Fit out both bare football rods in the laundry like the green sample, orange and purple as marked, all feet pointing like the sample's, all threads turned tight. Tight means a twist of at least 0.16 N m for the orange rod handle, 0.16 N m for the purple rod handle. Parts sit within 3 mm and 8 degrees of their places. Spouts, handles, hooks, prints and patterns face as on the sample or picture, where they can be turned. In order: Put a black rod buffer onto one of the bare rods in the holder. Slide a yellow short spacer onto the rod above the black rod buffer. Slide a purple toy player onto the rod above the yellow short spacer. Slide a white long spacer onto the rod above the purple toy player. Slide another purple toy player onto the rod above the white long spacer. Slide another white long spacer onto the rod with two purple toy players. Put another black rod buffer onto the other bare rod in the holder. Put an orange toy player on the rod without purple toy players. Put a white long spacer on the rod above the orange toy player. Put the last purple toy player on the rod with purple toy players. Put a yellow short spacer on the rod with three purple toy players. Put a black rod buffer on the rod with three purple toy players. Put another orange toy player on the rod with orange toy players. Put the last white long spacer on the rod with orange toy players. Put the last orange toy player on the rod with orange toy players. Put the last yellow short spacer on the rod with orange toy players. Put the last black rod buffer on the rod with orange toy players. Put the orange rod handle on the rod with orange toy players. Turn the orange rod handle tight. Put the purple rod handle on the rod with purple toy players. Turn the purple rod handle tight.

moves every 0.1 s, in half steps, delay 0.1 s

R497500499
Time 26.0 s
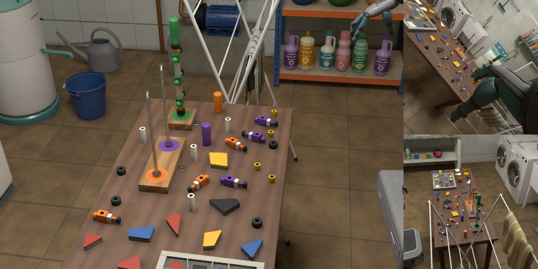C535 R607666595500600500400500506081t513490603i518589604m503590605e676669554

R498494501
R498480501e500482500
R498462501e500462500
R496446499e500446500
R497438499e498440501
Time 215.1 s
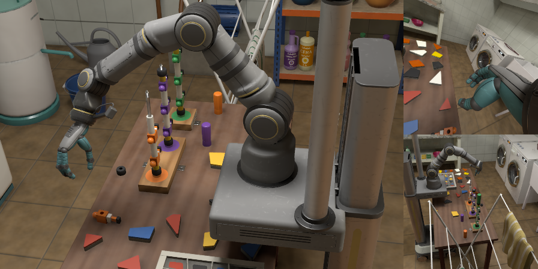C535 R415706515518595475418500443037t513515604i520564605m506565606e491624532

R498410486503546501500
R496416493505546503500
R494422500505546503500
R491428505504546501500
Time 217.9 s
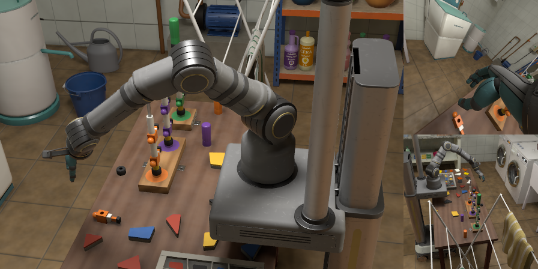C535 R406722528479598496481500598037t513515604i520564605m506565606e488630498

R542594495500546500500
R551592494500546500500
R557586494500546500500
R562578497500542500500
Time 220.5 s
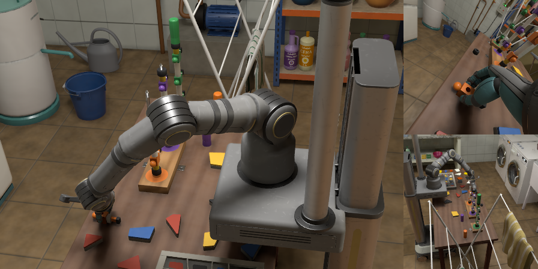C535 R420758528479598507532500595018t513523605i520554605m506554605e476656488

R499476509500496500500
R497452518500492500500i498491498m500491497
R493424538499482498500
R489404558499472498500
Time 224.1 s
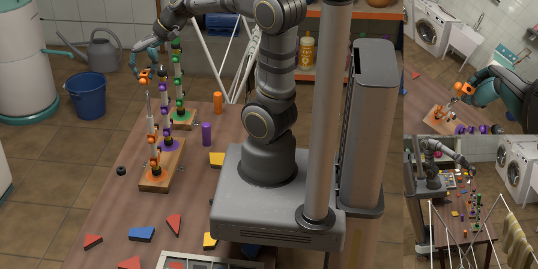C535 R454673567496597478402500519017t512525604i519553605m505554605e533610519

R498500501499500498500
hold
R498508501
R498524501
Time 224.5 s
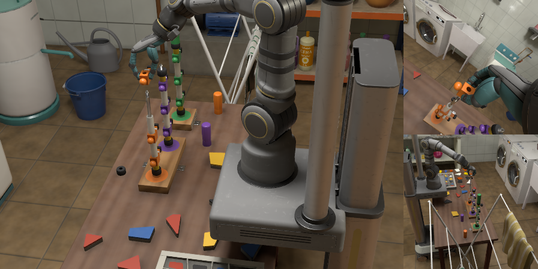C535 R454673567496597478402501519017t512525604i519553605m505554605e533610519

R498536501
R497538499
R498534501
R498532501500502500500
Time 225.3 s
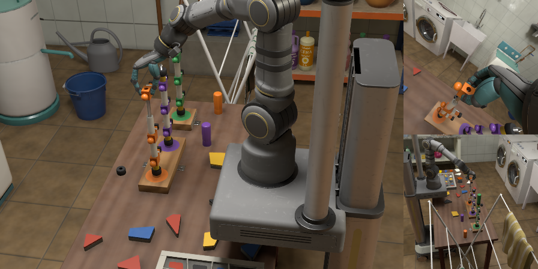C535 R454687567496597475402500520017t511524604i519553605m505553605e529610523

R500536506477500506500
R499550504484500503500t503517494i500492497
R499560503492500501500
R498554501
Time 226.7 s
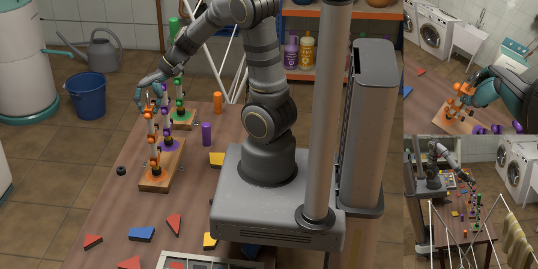C535 R454700567494593465402501520020t512522604i520555605m505555605e521612530

R499498504t500498500i500503500m500503500
R502494512t500492500i500507500m500508500
R503490522t500494500
R505480530m500505500
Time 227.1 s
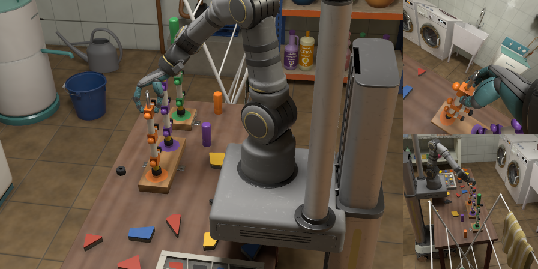C535 R454699569494593465402501520032t512517604i520561605m505561605e521612531

R510470537
R531466544496492501500t501500500
R557472551490484503500
R587484547486474502500
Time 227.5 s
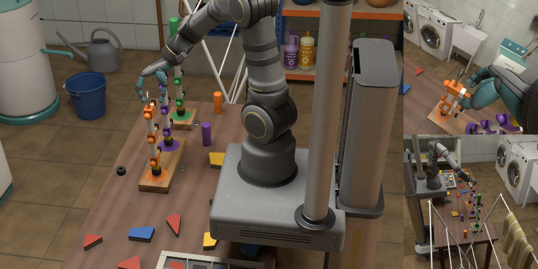C535 R459694576494593462401500516035t513516604i520562605m505563605e520612533

R609498536484468501500
R621512522483466499500
R624524512485466499500
R623536502489470499500
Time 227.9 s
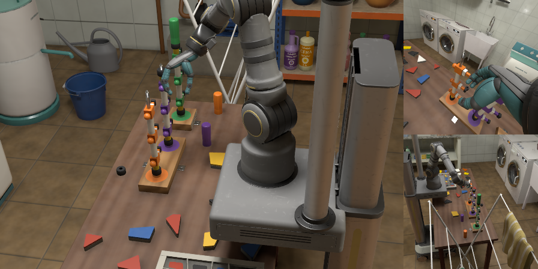C535 R480695581502589454400500496034t513516604i520562605m505563605e519615541

R618548495494474500500
R613558486497482499500
R610564483499486498500
R608566477
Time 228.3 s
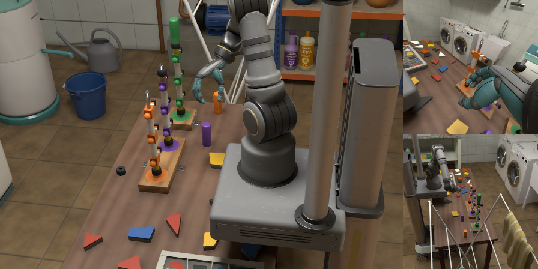C535 R501704580508587452401500484034t513516604i520562605m505563605e520617547

R608568475
R607568474
R607568474499502498500
R601572474499506498500
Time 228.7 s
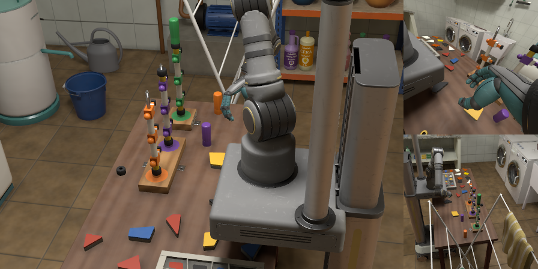C535 R518715576509587452402500482034t513516604i520562605m505563605e521619553

R594582473502512499500
R578596475508516499500
R562606476516520499500
R541610478523522499500
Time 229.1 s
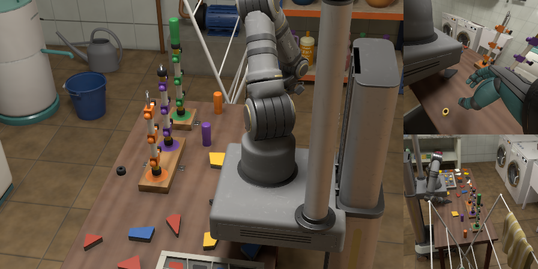C535 R535733571504589455400500491034t513516604i520562605m505563605e528628565

R525606481525524500500
R512586486523520499500
R503564491518516498500
R501534496
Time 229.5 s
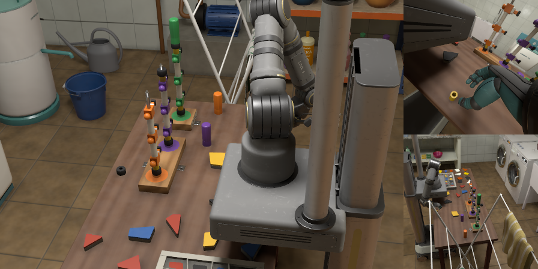C535 R539749569499594467400500504034t513516604i520562605m505563605e535636572

R497514499
hold
hold
hold
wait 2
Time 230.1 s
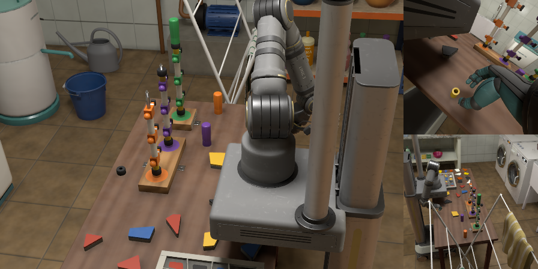C535 R539751568499595469400500506034t513516604i520562605m505563605e536636572

hold
R497500499
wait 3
R497516484
R497534472501500502500
R497542472
R496536482501498502500
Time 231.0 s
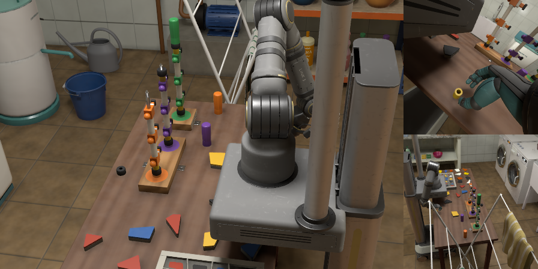C535 R538755565498595469400500506034t513516604i520562605m505563605e538640574

R498522492
hold
hold
hold
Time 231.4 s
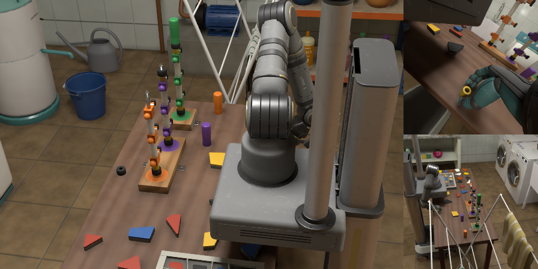C535 R538759564498595469400499505034t513516604i520562605m505563605e539642576

Rt500503500i500497500m500497500
R498500501499502498500t500508500i500492500m500491500
Rt500512500i500488500m500488500
Rt500511500i499488500m500488500
Rt500509500i499494500m500494500
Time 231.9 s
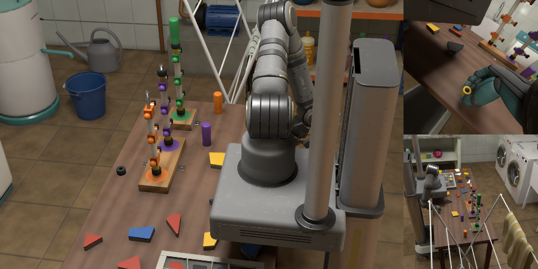C535 R538759564498595469400500506014t513525604i520552606m505552606e539642576

Rt500499500i499499500m500499500
Rt500504498i499498498m500498498
R498496501t501508497i499495498m500496497
R494474500502498499500t501511496i499494498m500495497
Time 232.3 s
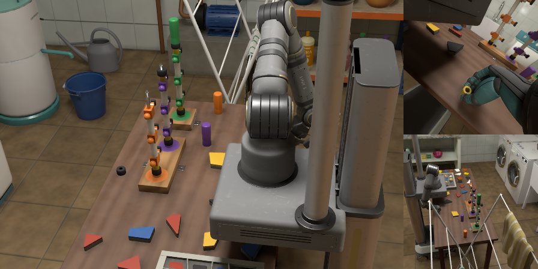C535 R538759564498595469400500506013t513526604i520551605m506551605e539642576

R487448500502496499500
R464422499503488501500t501510497
R441406500503482501500
R418402501503474501500
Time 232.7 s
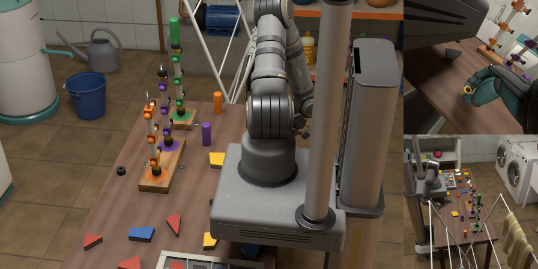C535 R535749564499595470400500502012t513526604i520551605m506551605e536635571

R408406502502472499500
R404408504502470499500
R407406505503472501500
R413400503503474501500
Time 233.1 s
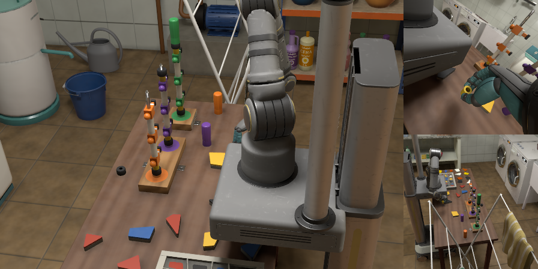C535 R517730565505596473402500482012t513526604i520551605m506551605e526617550

R418396499503478501500
R422394487505480503500
R424394479508482504500
R426396467510482505500
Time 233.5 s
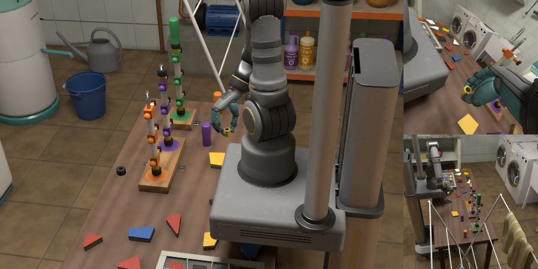C535 R503711563508597477405501469012t513526604i520551605m506551605e528611530

R424400462512482505500
R419404463511482507500
R412408470510480505500
R403414487506478504500
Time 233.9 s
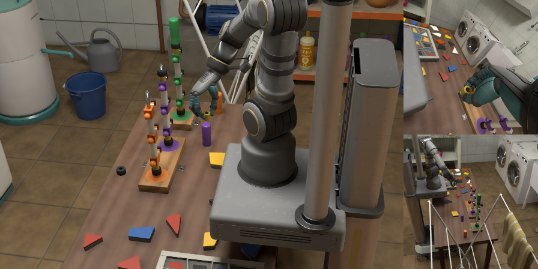C535 R489694557507599485409501459012t513526604i520551605m506551605e535611515

R395422501503476503500
R390430519499474503500
R388438532498474501500
R392448543496474499500
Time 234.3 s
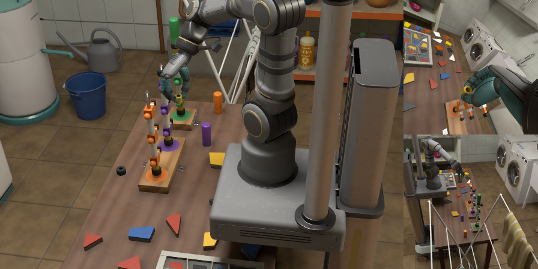C535 R471681559509599488417501445012t513526604i520551605m506551605e530610521

R400458547496476499500
R421470542496482499500
R443478533497488499500
R469488521
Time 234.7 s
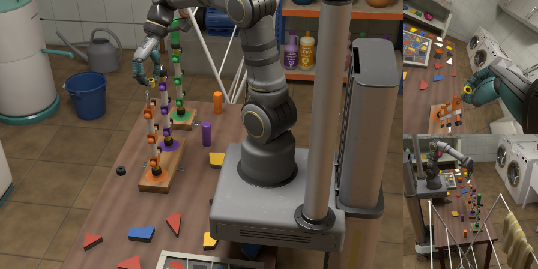C535 R456674566512598486424500435012t513526604i520551605m506551605e518613534

R487494511500496500500
hold
hold
R500500500
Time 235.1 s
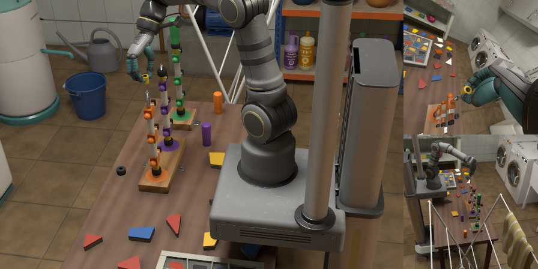C535 R454674567512598486425500434012t513526604i520551605m506551605e516614535

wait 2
R498510501494500496500
R499522503489500491500
R497528503486500490500
R499528503489500491500
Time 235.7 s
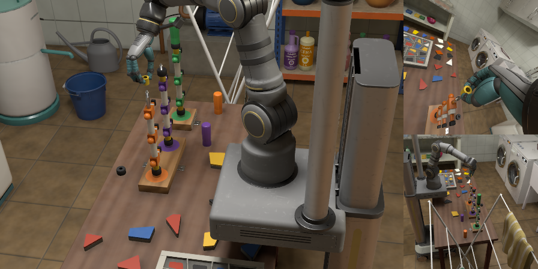C535 R454676567515597483425500434012t513526604i520551605m506551605e514615538

R498526501
R500526500497500497500
R500528500
R500532500
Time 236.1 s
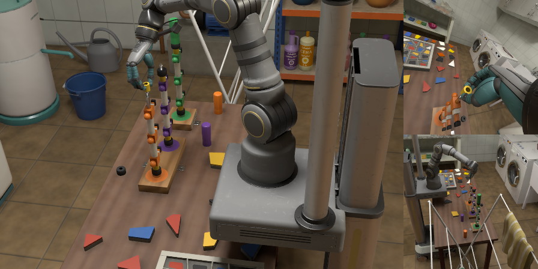C535 R454681567519596479425500433012t513526604i520551605m506551605e512616540

R500546500
R498558501
R498554501
R498542501t500510497i500495498m499496499
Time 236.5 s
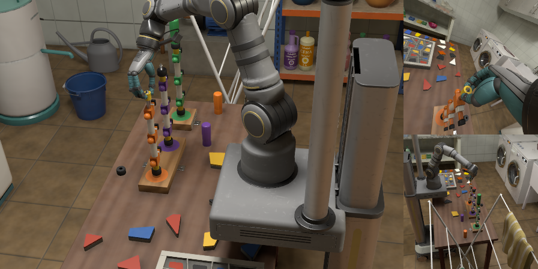C535 R454689567519596478425500434012t513526604i520551605m506551605e510617542

R500522500
R500510500
hold
hold
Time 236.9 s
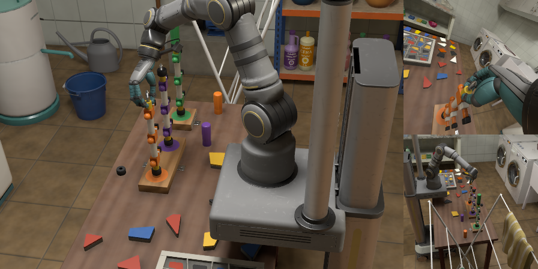C535 R454693567519596478425500434012t512527604i521550605m505551605e509618543

hold
Rt501505499i499498500m500498500
R498502501t500499500i499500500m500499500
R497500503i500501500m500501500
R496498506t500498500i500501500m500502500
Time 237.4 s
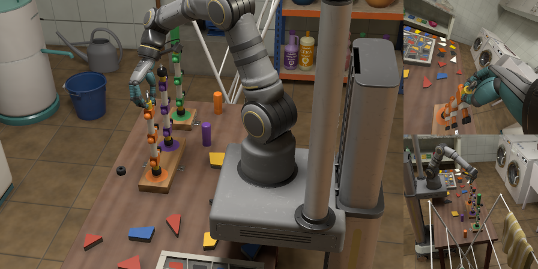C535 R454693567519596479425500434014t512525604i520551605m505551606e509618543

R488490514t500498500i501502500m500503500
R480482521500502500500t500498500i500503500m500503500
R469470523501512502500t500492500i500510500m500510500
R464460520503524503500t501488501i499514500m500513500
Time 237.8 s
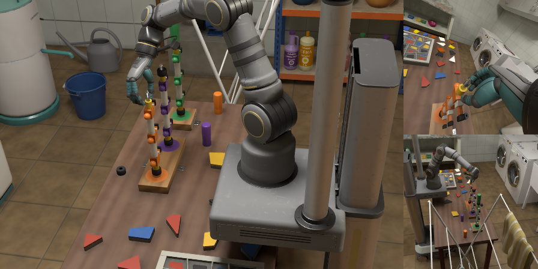C535 R451691570518596478424500435021t512522604i521556605m505556606e508619544

R462456512506536504500
R464456505508542504500t501494500i500506500
R468460500508544504500
R472462497508546504500
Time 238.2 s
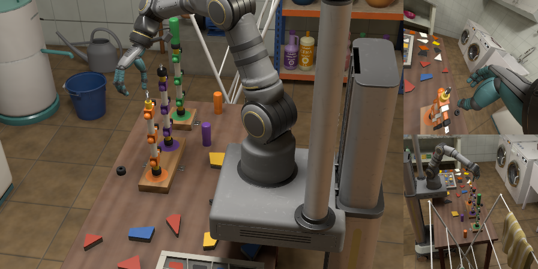C535 R444683571511597479411500455042t513512605i520567605m505567606e511616540

R473466496508546504500
R473468496507546502500
R476470497507546502500
R478470497507546502500
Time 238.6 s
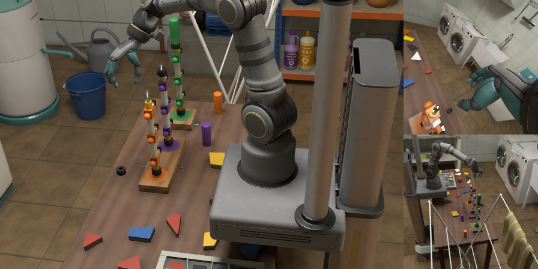C535 R439677571504598481402500482042t513512604i520567605m505567606e516613533

R479472499507546502500
R479476500506546500500
R482480502506546500500
R482482504506546498500
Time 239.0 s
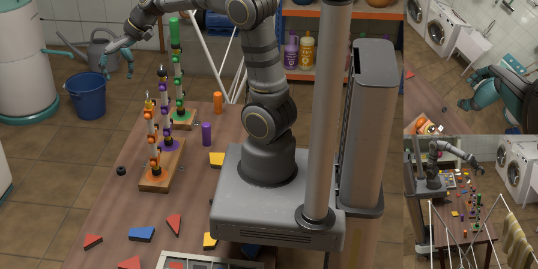C535 R436673571498599485401500510042t513512604i520567605m505567606e521611528

R485484505504546499500
R484486509504546499500
R487492513504546499500
R488496516504546499500
